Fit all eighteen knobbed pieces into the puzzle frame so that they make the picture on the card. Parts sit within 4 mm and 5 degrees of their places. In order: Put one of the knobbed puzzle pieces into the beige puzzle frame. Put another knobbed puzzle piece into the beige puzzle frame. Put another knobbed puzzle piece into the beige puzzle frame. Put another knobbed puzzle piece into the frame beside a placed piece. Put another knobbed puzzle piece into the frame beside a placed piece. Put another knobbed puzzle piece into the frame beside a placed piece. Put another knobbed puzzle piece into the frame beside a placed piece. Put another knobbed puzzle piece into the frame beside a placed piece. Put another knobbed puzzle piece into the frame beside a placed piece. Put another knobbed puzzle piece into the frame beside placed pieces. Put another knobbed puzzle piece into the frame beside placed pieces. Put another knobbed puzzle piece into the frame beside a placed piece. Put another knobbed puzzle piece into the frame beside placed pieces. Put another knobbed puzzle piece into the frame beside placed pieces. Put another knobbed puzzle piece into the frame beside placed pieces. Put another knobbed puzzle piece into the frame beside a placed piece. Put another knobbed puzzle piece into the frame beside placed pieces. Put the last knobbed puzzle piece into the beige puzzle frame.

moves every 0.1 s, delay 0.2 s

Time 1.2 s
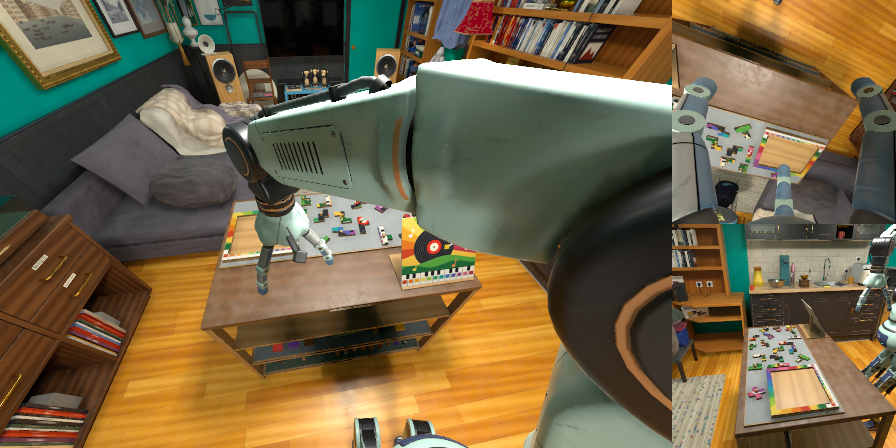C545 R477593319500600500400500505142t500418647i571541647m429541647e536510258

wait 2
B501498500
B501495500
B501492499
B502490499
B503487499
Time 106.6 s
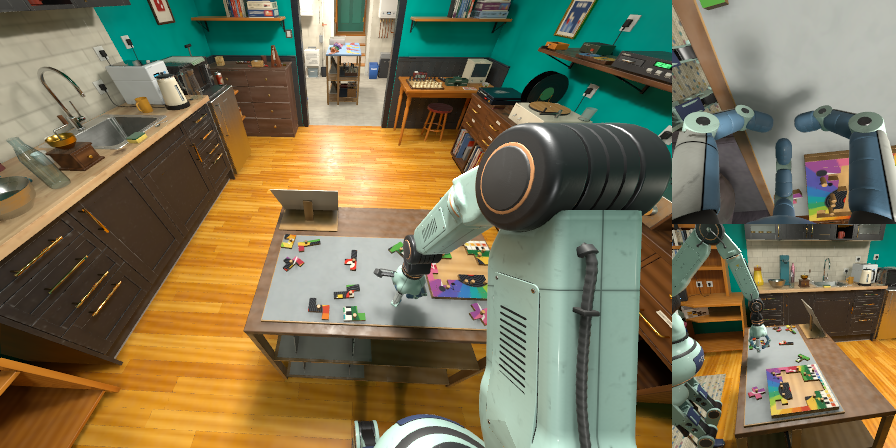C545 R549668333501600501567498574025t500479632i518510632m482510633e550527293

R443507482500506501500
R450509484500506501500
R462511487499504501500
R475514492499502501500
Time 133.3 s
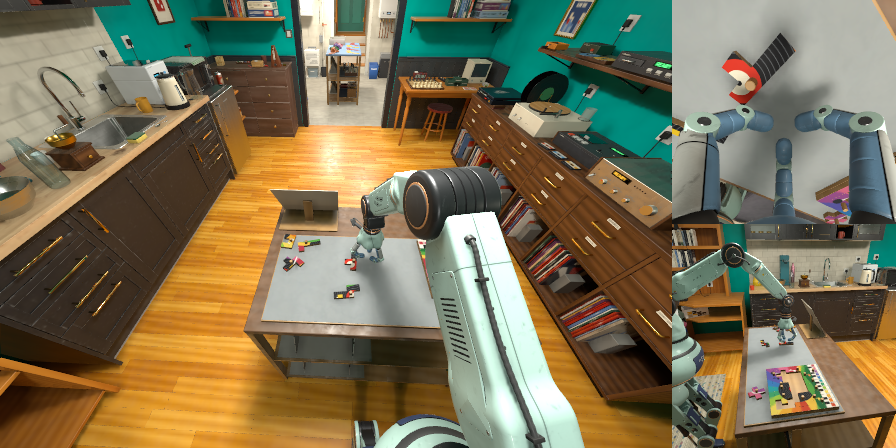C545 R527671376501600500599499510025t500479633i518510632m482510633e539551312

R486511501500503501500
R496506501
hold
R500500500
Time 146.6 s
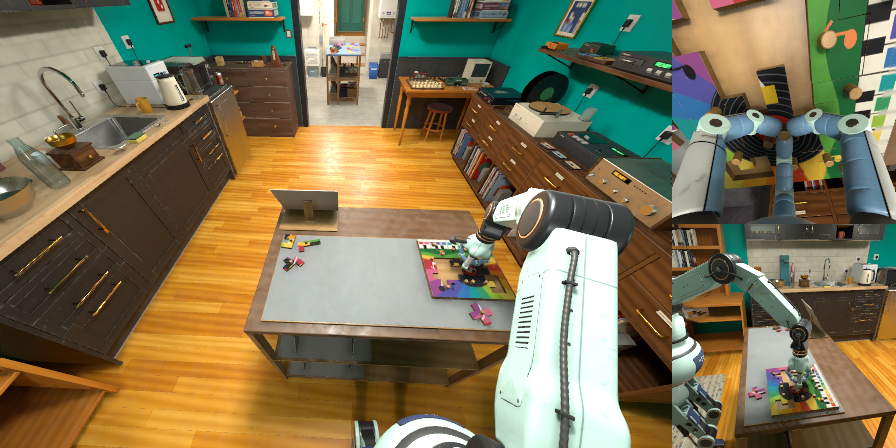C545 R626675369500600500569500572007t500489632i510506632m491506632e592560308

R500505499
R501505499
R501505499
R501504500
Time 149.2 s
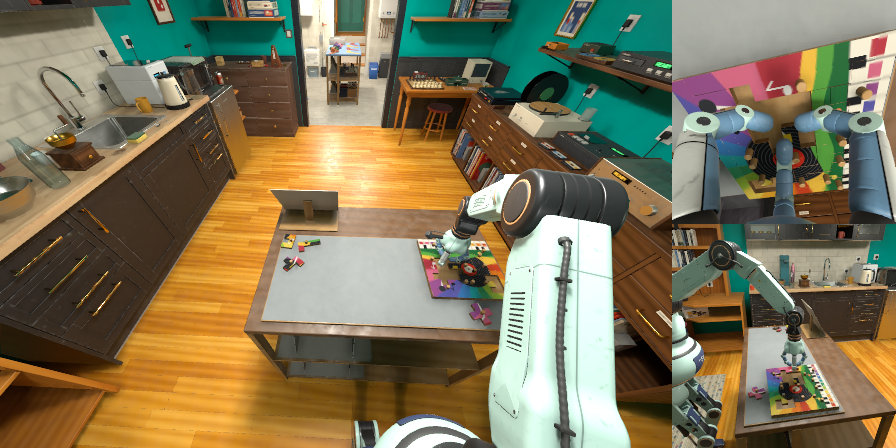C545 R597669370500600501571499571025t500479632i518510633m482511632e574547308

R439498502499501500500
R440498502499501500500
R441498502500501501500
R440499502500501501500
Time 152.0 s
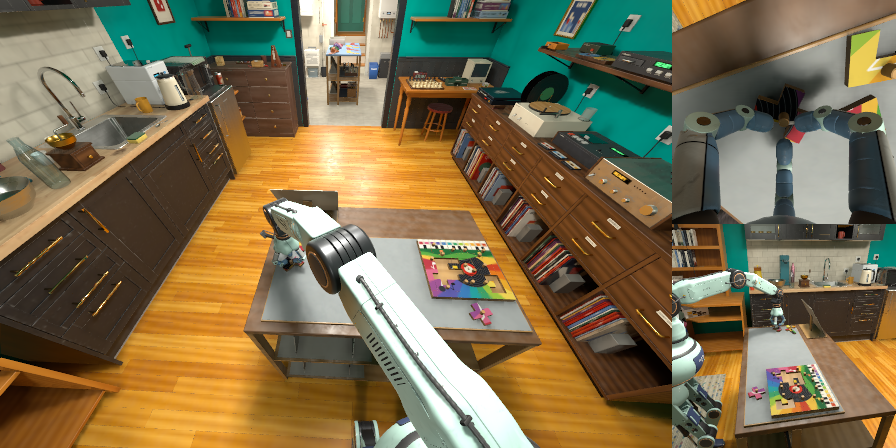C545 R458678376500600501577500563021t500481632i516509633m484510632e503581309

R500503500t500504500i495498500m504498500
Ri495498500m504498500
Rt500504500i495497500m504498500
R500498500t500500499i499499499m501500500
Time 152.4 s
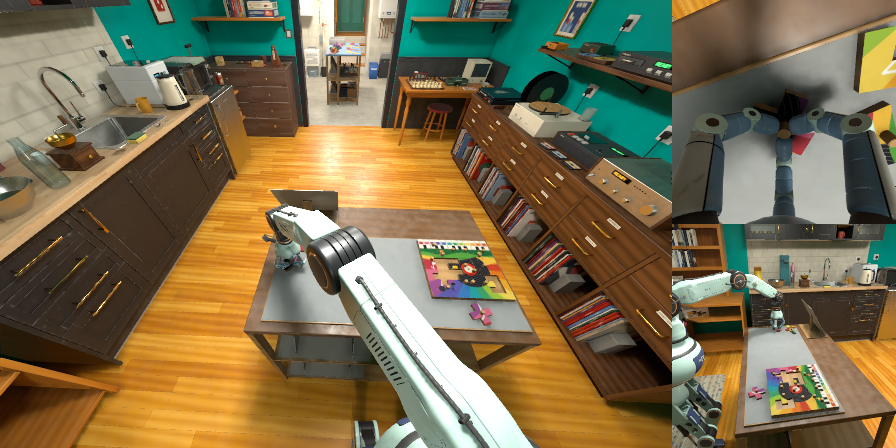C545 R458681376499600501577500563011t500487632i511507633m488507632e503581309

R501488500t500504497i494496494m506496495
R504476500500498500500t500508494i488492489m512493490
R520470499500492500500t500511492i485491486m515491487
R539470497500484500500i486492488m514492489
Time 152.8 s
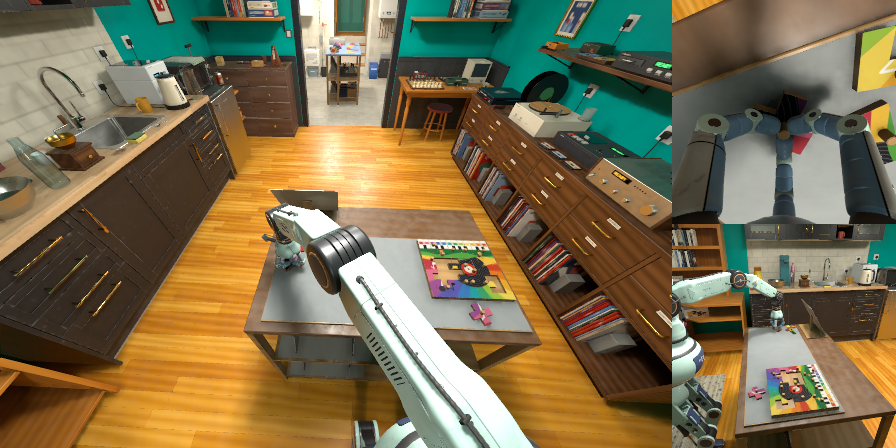C545 R459677376499600502577500564008t500488632i510506632m490506632e504577309

R554474496499479500500
R560481495499476499500
R562488495499474499500
R562490496499474499500
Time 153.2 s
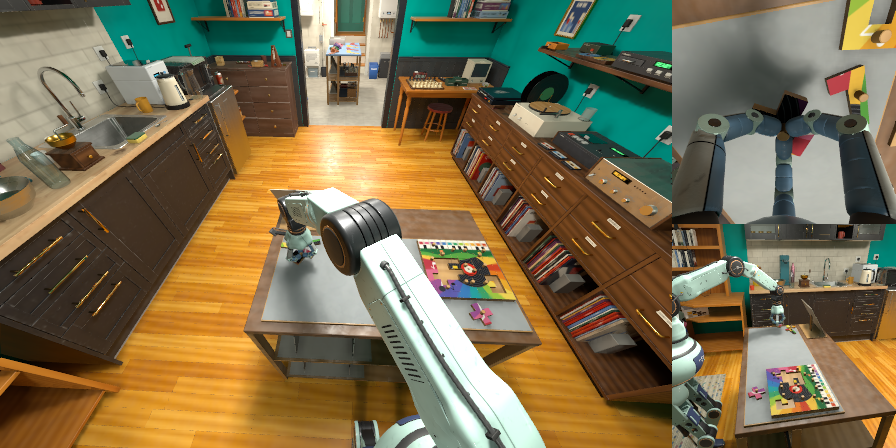C545 R476666374498600501559500581007t500488631i509505632m490506631e516557307

R563492496499474499500
R564494496500474500500
R562495496500475500500
R562496496499474499500
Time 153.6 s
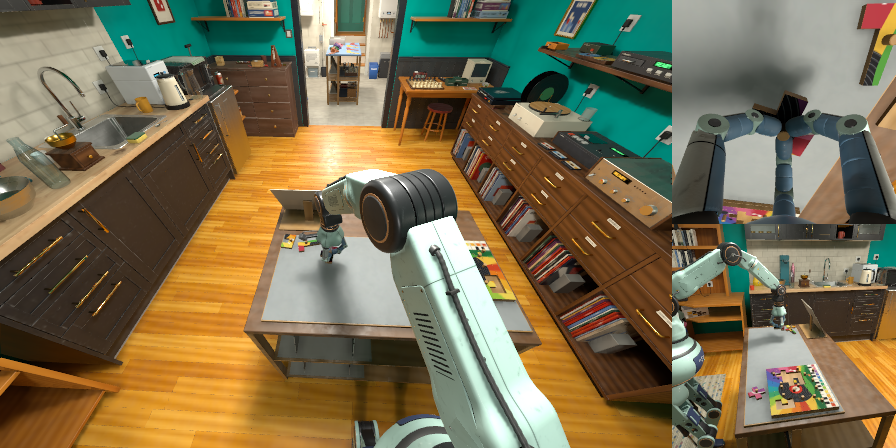C545 R504661372498600501523500597007t500488631i509506632m490506631e531545306

R562497496499474499500
R562498496500474499500
R563499496500474499500
R562499496500474499500
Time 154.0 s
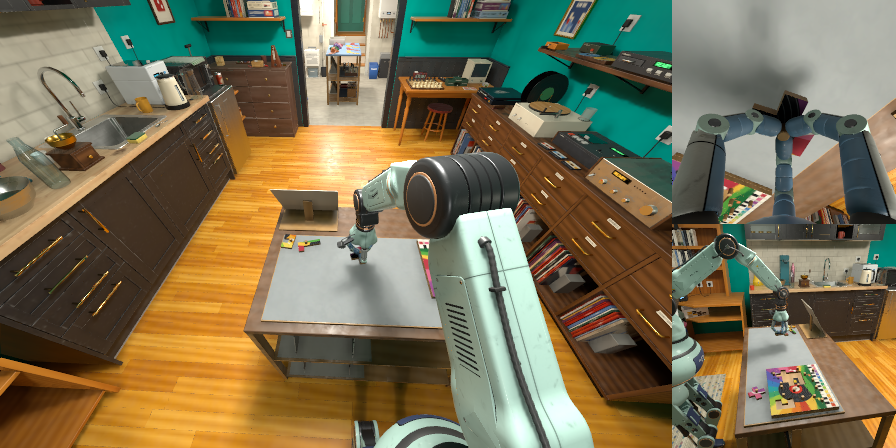C545 R531660370498600500485500599007t500488631i509506632m490506631e545539304

R562500496500474499500
R562501496500474499500
R563502496500474499500
R563503496500474499500
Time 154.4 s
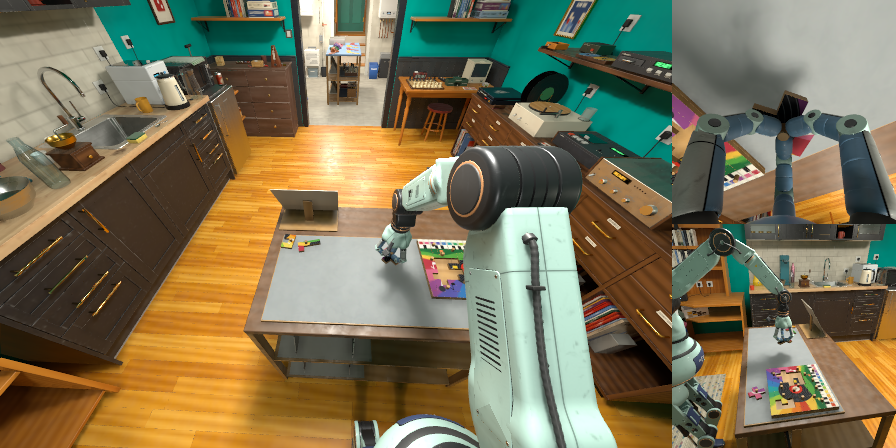C545 R558660368499600500448499585007t500488631i509506632m490506631e558538303

R563504496500474499500
R562506496500474499500
R561508497500474500500
R558510497500475500500
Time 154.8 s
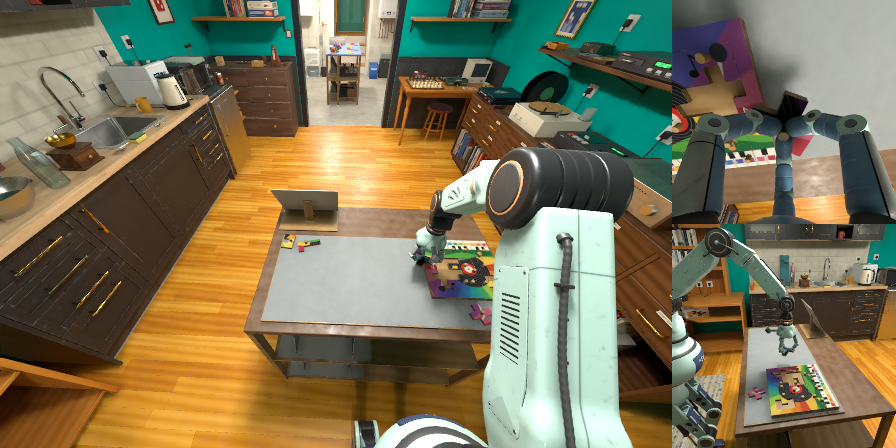C545 R586661365499600500419500559007t500488631i509506632m490506631e572540303

R551514497500478499500
R540518497501483499500
R523521498501490499500
R508521500
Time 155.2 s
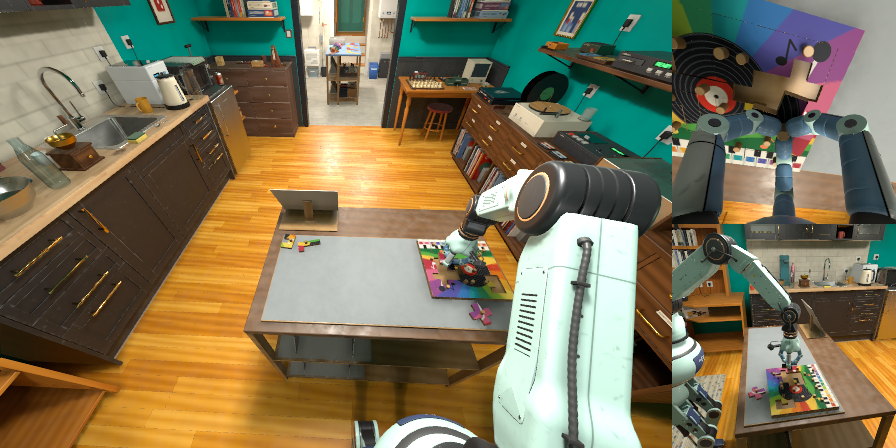C545 R610667364499600499404499528007t500488631i509506632m490506631e584547304

R500514501t500509494i488493491m512493490
R499505500t500507496i491494494m509494493
hold
hold
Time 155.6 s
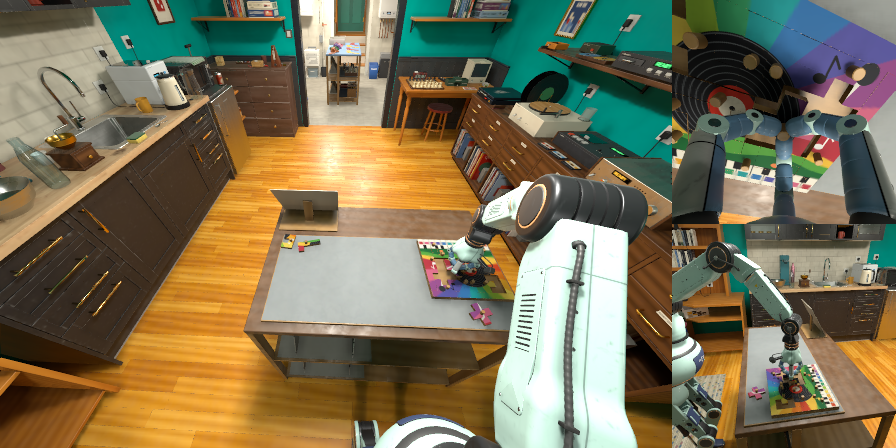C545 R614674363500600500403500523007t500488631i509506632m490506631e585551306

Ri491494493
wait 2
R500502500500500499500
R500505500501500498500
R500506500502499498500
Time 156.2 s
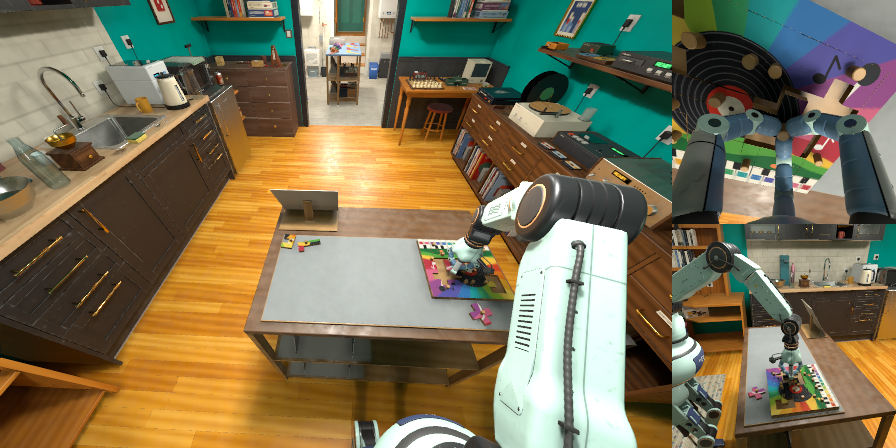C545 R614674363500600500403500523007t500488632i509505632m490506632e585551306

R499506500502499498500
R499505500
R500506500
R501506500
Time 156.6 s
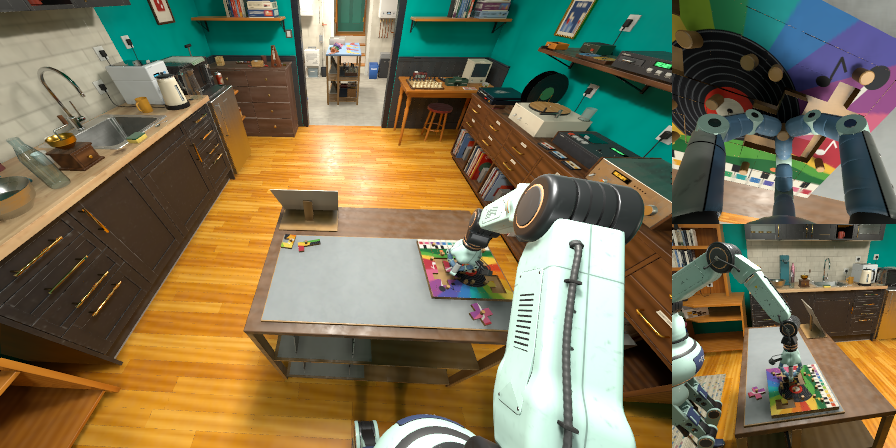C545 R613676363503600502402502522007t500488632i509505632m490506632e585552307

R501505500
R501504500
R501504500
hold
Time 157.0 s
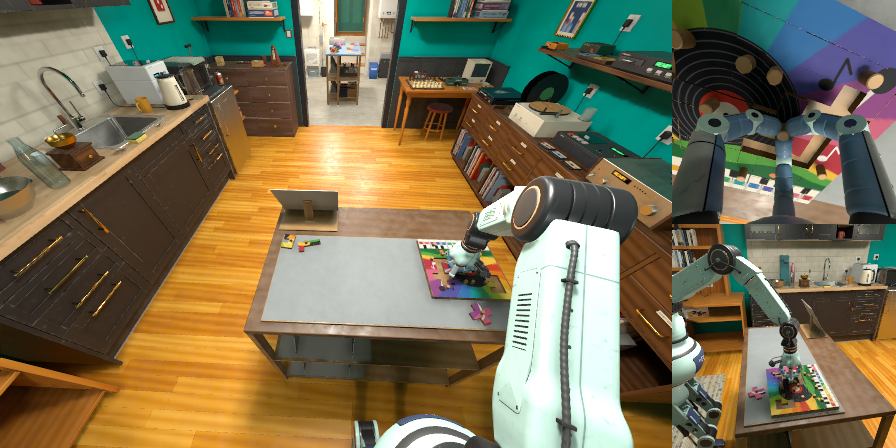C545 R614678363503600502402503522007t500488632i509505632m490506632e585553307

R500501500
R500500500t500508494i490493492m511494491
hold
hold
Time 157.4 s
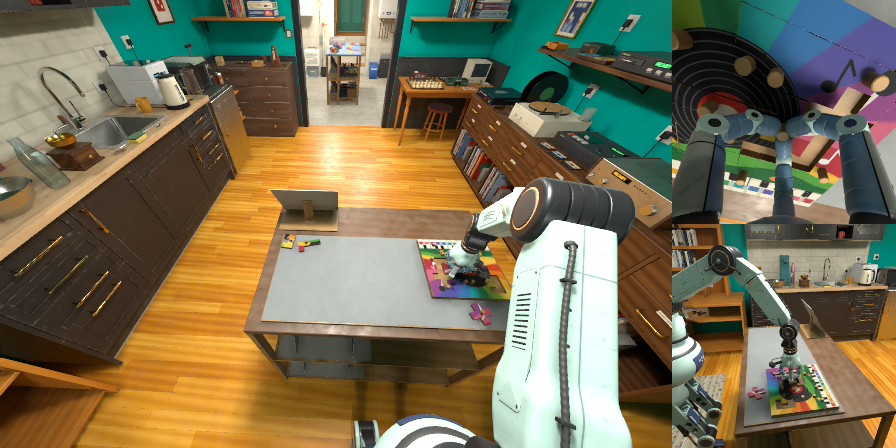C545 R614679363503600502402502522007t500488632i509505632m490505631e585553307

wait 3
Rt500505497i494496496m507496495
Rt500501499i499499499m501499499
Rt500498500i501501500m499501500
Rt500496500i503502500m497502500
Rt500492501i507504500m494504500
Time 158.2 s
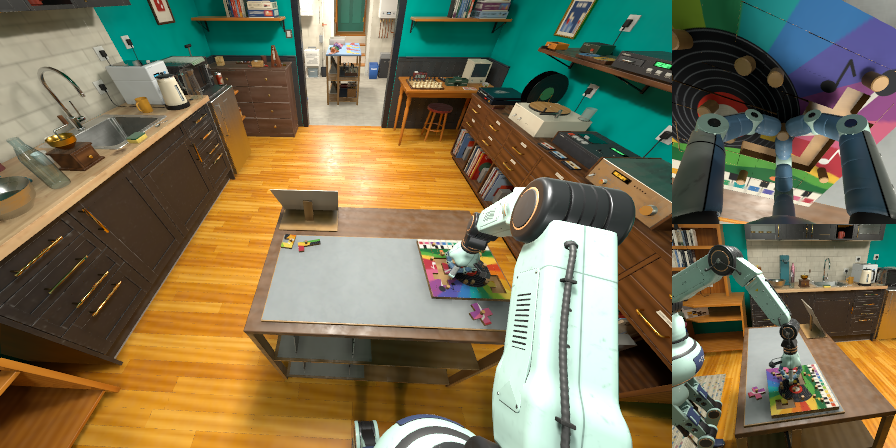C545 R614679363503600502402502522009t500487632i510506632m489506632e585553307

Rt500492500i509505500m493504500
Rt500496501i506503501m495503501
Rt500499500
R499496501500501500500
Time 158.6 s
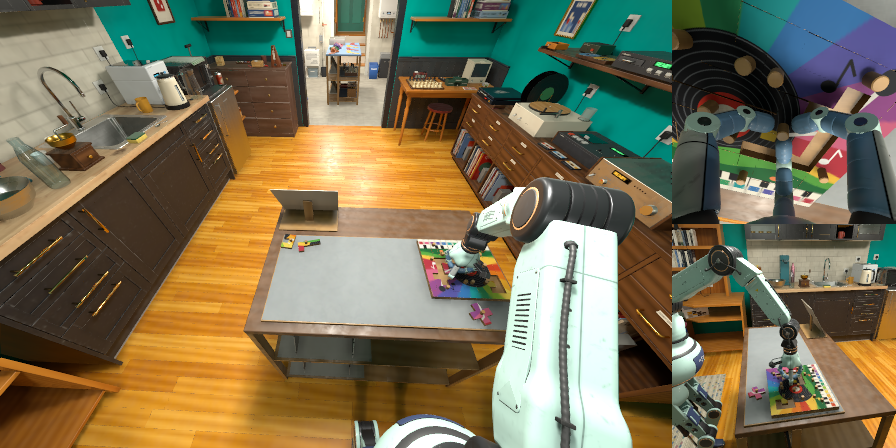C545 R614679363503600502402503522025t500479632i517510632m483510632e585553307

R496486502500502500500
R487479504500506500500
R468481511500516500500
R452487517499524501500
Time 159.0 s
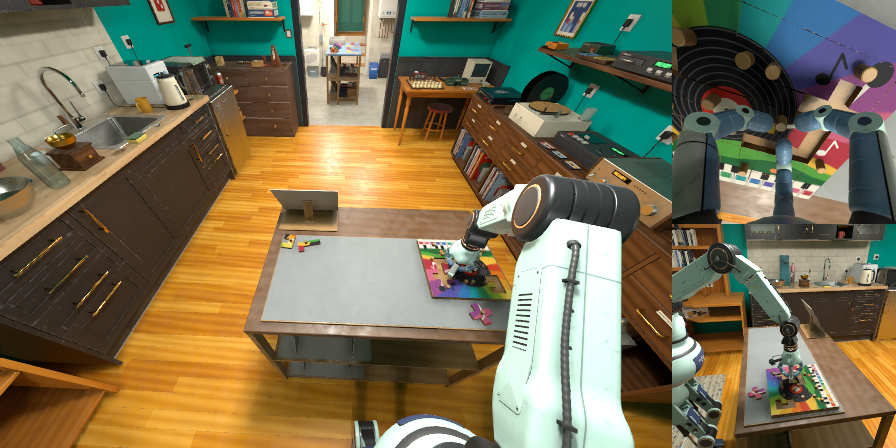C545 R611674365503600503404502527025t500479632i518510633m482510632e583550306

R444491520499527501500
R442493520499528501500
R442495520500529501500
R442497520500529501500
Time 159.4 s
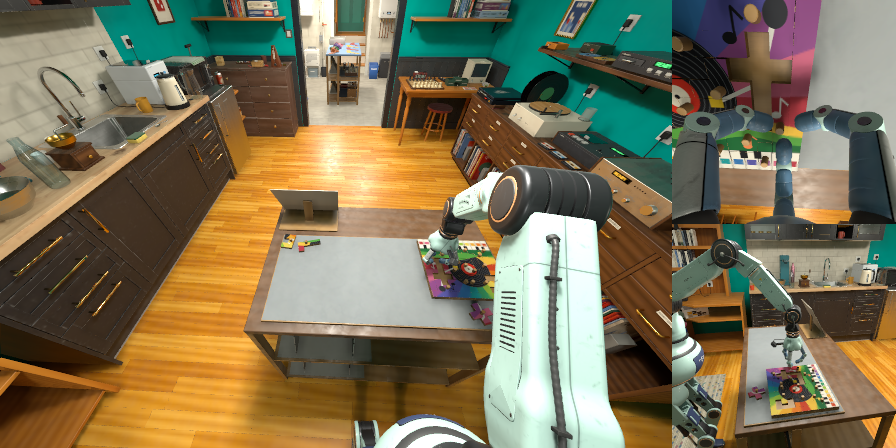C545 R588669373503600500421502561025t500479632i518510633m482510632e571548309

R441497521500529501500
R441497521500529501500
R442498521500529501500
R442499521501529501500
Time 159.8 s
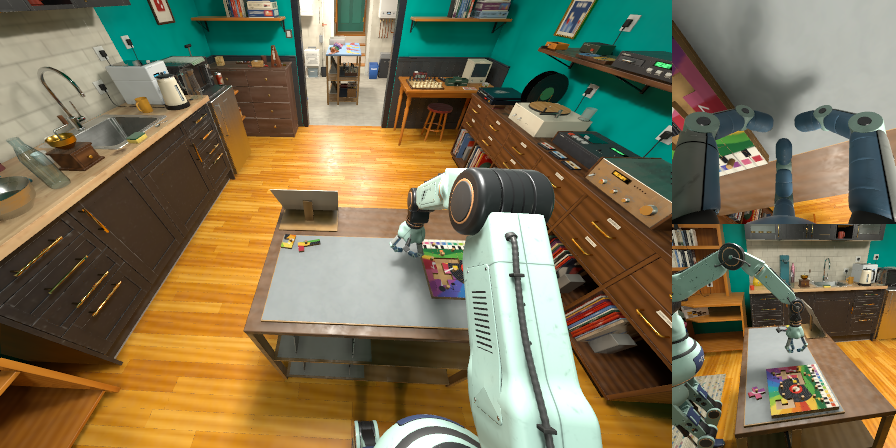C545 R563668382502600499454502589025t500479632i518510633m482510632e557552313

R441499521501529501500
R442499520501529501500
R443500520501529501500
R446501519501527501500
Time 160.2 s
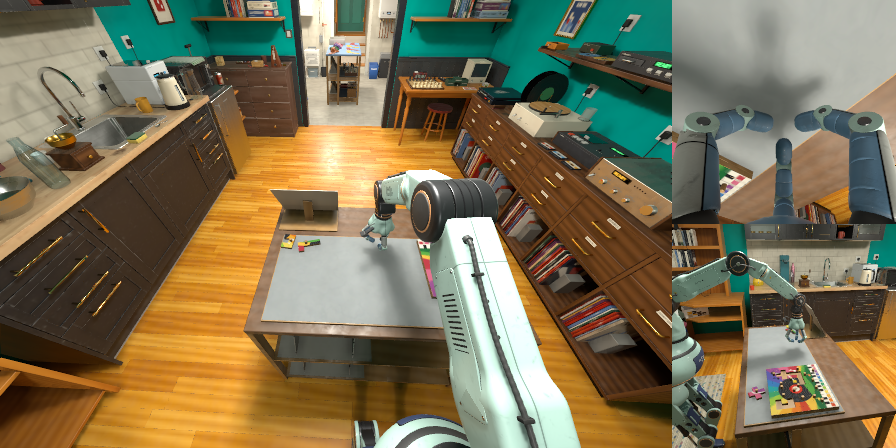C545 R537667391501600499496501600025t500479632i518510633m482510632e545560317

R452501517501524501500
R460501515501520501500
R470501511500515501500
R479502507500510500500
